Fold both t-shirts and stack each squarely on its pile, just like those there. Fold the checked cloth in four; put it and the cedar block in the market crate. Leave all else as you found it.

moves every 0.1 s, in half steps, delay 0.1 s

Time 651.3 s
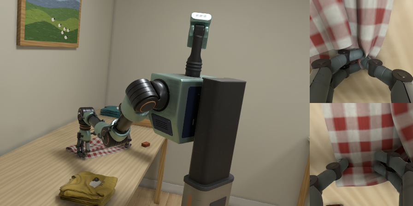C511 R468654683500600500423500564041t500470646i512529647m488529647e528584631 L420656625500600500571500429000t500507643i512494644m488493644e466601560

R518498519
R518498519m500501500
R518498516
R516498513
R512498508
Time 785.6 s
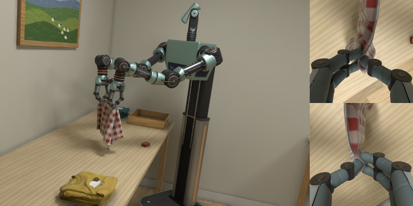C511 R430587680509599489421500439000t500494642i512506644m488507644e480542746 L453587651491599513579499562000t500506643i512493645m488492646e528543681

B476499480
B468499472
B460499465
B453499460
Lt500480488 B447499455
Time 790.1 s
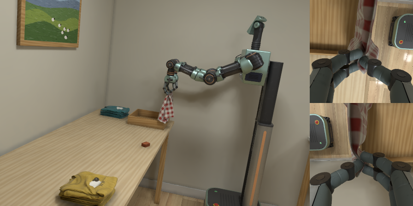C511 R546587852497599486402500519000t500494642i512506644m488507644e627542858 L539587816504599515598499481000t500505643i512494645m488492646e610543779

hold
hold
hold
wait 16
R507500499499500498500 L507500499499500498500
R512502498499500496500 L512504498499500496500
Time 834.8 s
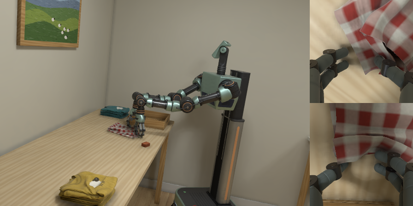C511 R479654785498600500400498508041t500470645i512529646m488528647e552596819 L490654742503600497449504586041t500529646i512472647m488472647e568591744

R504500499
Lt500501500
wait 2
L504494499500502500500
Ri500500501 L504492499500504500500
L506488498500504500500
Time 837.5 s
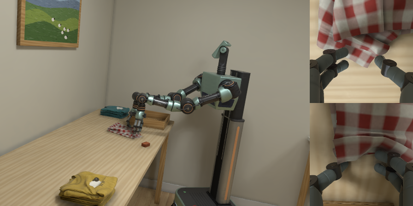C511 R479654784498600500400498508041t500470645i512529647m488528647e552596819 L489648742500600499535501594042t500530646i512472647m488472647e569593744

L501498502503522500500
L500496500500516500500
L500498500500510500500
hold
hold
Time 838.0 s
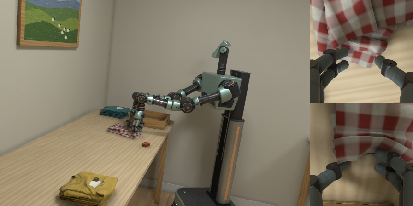C511 R479654784498600500400498508041t500470645i512529646m488528647e552596819 L488648742500600500551500586042t500530646i512472647m488472647e568592743

hold
L506500498498506501500
L506502495500512503500t500499500
L506504492500518503500
Ri500499501 L507504489501520504500i500501500m500501500
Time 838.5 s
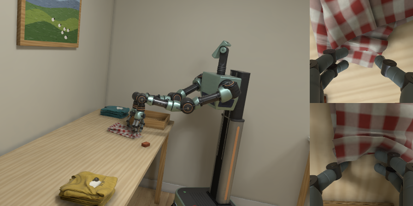C511 R479654784498600500400498508041t500470645i512529646m488528647e552596819 L488649742499600500556500583041t500530646i512472647m488472647e569593743

L508508488501522504500t500499500
L508508488501522504500
L507506489500518503500t500499500i500501500
L505502493500514503500
L505500496500508500500
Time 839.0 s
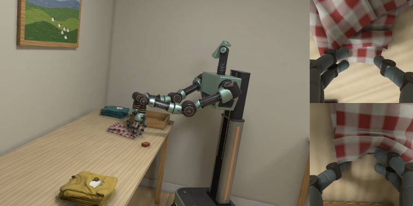C511 R479654784498600500400498508041t500470645i512529647m488528647e552596819 L490651738496600501571502571039t500528646i512473647m488472647e572598742

L504500499500504500500
hold
Ri500500499 L503498500
hold
L501500502
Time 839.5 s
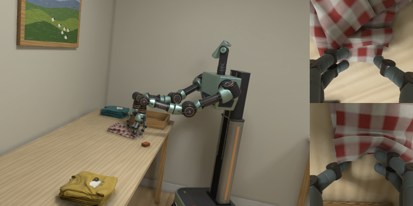C511 R479655784498600500400498508041t500470645i512529646m488528647e552596819 L490651738496600501572502569039t500528646i512473647m488472647e572598742

L501504502
L501506502
L502506499
L502506499
Ri500499501 L503506500500500497500
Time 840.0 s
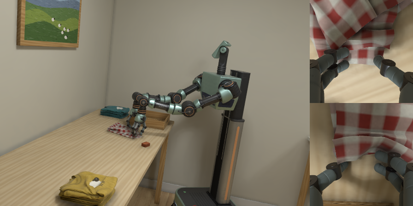C511 R479655784498600500400498508041t500470645i512529646m488528647e552596819 L489653738496600501572502569039t500528646i512473647m488472647e572598742

hold
L503500500500500500500
hold
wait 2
L503500500
L503504500
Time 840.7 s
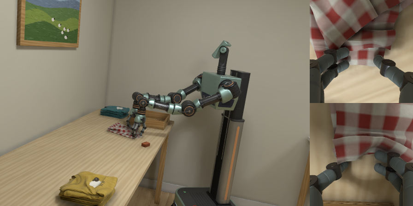C511 R479654784498600500400498508041t500470645i512529647m488528647e552596819 L489654738497600501572501569039t500528646i512473647m488472647e571597742

L503506500
L503506500
L503506500
L503508500
hold
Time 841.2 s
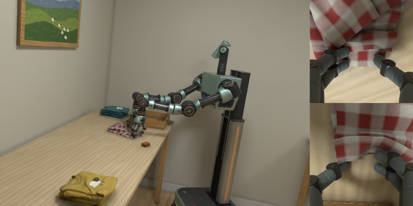C511 R479654784498600500400498508041t500470645i512529647m488528647e552596819 L489655738496600501572502569038t500528646i512473647m488473647e571597742

hold
hold
Lt500498500i500501500m500502500
Lt500493499i500505499m500505499
Lt500489497i500508498m500508498
Lt500490497i500508498m500508498
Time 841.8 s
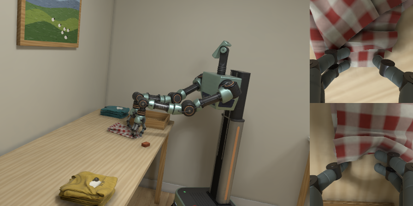C511 R479654784498600500400498508041t500470645i512529647m488528647e552596819 L489655738496600501572502569029t500523644i512477645m488477646e571597741

Ri500500499 Lt500491498i500508499m500508499
Lt500496500i500504500m500505500
Lt500497500i500504500m500504500
L504504502t500499501i500502501
Ri500500501 Lt500501501i500501501m500500501
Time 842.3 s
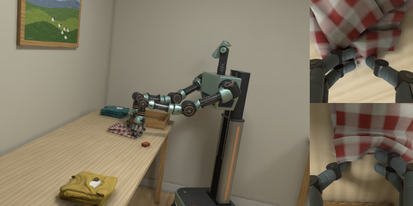C511 R479655784498600500400498508041t500470645i512529646m488528647e552596819 L489655738496600501572502569014t500515643i512484644m488485645e571597741

L506506501t500502501i500500501
Ri500500501 Li500499501m500499501
Lt500504501i500498501m500497501
L503506500t500504502i500497502m500497502
Lt500505502m500496502
Lt500501501i500498501m500499501
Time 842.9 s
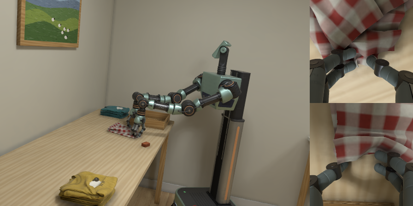C511 R479654784498600500400498508041t500470645i512529647m488528647e552596819 L489655738496600501572502569017t500517644i512484645m488484646e571596741

L504508499t500494499i500503500m500505499
Lt500487495i500509497m500510496
Lt500482492i500514495m500514495
Lt500483492i500514495m500514495
L506502501500500500500t500490496
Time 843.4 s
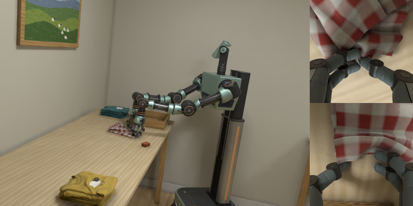C511 R479654784498600500400498508041t500470645i512528647m488528647e552596819 L489656738496600501572502569000t500506640i512493642m488492643e571597741

L506504501t500492497i500506499m500508498
Lt500494498i500504499m500506498
L503506500t500496499i500503500m500505499
Lt500498500i500501500m500503499
Lt500497499i500502500m500504499
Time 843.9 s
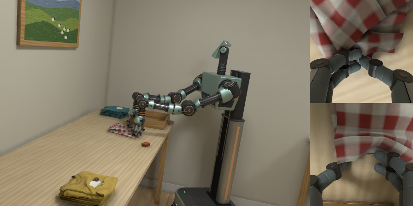C511 R479654784498600500400498508041t500470645i512529647m488528647e552596819 L488656738496600501572502569000t500506641i512493643m488492644e571597741

hold
Lt500491496i500506498m500508497
L504508499t500490496i500507498m500509497
Lt500485492i500511495m500514494
L504506499t500483491i500513494m500515493
Lm500515493
hold
Lt500483490i500513494
hold
Lm500516493
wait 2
L504496499
L506492498t500482490
L506484498m500516492
Ri500501500 L507472497i500509496
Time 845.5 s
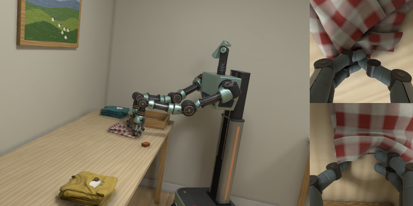C511 R479654784498600500400498508041t500470645i512528646m488528647e552596819 L489655737496600501572502569000t500502641i512499642m488493645e571597741

L509464495m500517492
L511464494
Ri500501500 L511466491i500510495
Ri500501500 L512468490t500485492m500517491
L512468490m500517491
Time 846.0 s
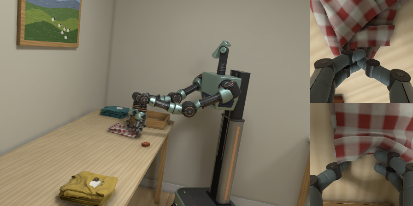C511 R479655784498600500400498508041t500470645i512529646m488528647e552596819 L491646736496600501572502569000t500502640i512499642m488494646e572599741

L514468489
L512474490t500485491i500511495m500518491
L511482494
Ri500501501 L506490498i500513494
Lt500486492
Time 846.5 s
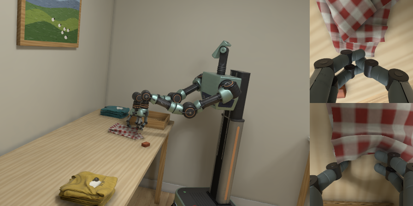C511 R479655784498600500400498508041t500470645i512529646m488528647e552596819 L493640733496600501572502569000t500499640i512498643m488502642e573600740

hold
L503498500
Lt500485491m500510495
R503498500 Li500514494
R503498503i500502501 L501502502t500489493i500511495m500507496
R504496505 L501506502t500499499i500503499m500499500
R503496507 L500510500499500498500t500514503i500489502m500485504
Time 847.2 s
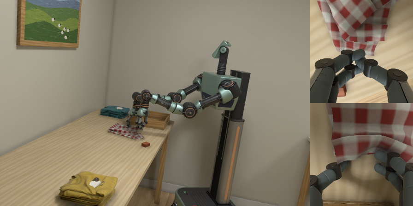C511 R479654784498600500400498508041t500470645i512529647m488528647e552596819 L493641733496600501572502569000t500499641i512498644m488502643e573600740

R503494510i500501500 L500514500t500512504i500493503m500489504
R503492513 L500518500499500498500t500519504i500486503m500481504
R504490515i500499500 L500520500t500513503i500492502m500488503
R504486515 L499518498499498498500t500511500i500490500m500488500
R504484515 L500514500t500503500i500497500m500497500
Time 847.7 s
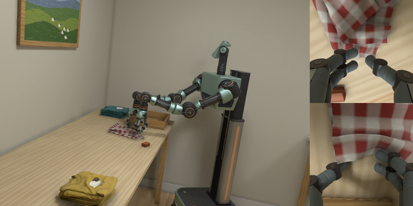C511 R479653787498600500400498507042t500470645i512530647m488528647e553599820 L492646733498600500572501569017t500518645i512484647m488484647e572599740

R504480515 L500512500499500498500t500508500i500491500m500491500
R506478513 L500512500t500502500i500497500m500497500
R506474511 L500508500499500498500t500506500i500494500m500494500
R506472511 L502508499t500501500i500498499m500498499
R506470511 L502506499t500503501i500496500m500496500
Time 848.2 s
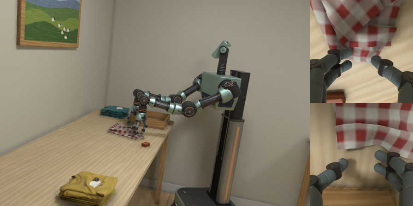C511 R480648790498600500400498507041t500470645i512529647m488528647e554601821 L492649733500600499572501570032t500526645i512476647m488476647e571598739

R507468512 L502506499t500501500i500498500m500498500
R506468511 L501504502t500503500i500497500m500497500
R506468511 L503504500
R505468509 L503504500
R508470509 L503504500i500499500
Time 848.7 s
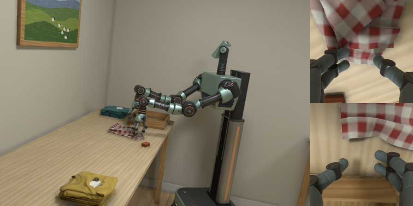C511 R481640793498600500400498508041t500470645i512529647m488528647e554601822 L491651733500600499572501570039t500529645i512473647m488473647e571597739

R508472509 L503504500
R505472509 L503502500
R505476509 L503502500
R505478506
R505484503 L503500500
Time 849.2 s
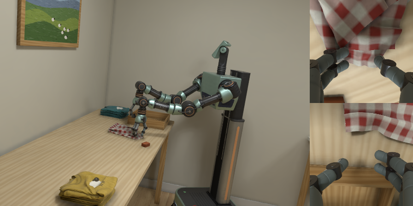C511 R482634795498600500400498508041t500470645i512529647m488528647e554601822 L491652733500600499572501570040t500529645i512472647m488472647e571597739

R503486503
hold
hold
L504498502
hold
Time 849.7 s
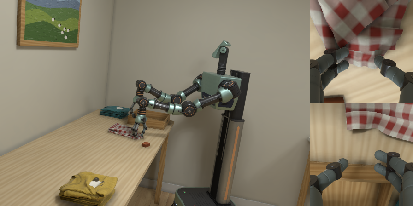C511 R482632795498600500400498508041t500470645i512529647m488528647e553600822 L491653733500600499572501570040t500529645i512472647m488472647e571597739

hold
L503500500
hold
L506502501502500499500
L506502501
L506502501
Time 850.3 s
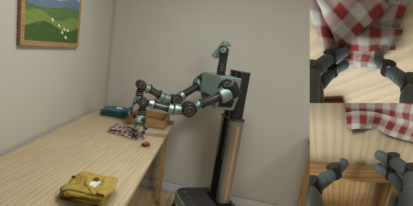C511 R482632795498600500400498508041t500470645i512529647m488528647e553600822 L492653733500600500572500570040t500529645i512472647m488472647e571598739

L506502501
hold
hold
L503498500
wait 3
L503500500
L503504500
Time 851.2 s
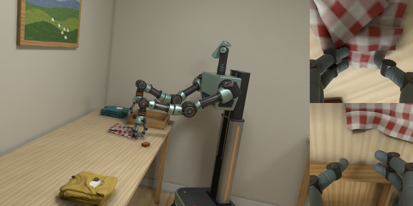C511 R482632795498600500400498508041t500470645i512529647m488528647e553600822 L492654733500600500572500570040t500529645i512472647m488472647e572598739

L503506500
L503506500
L504506502
hold
L504506502i500498501
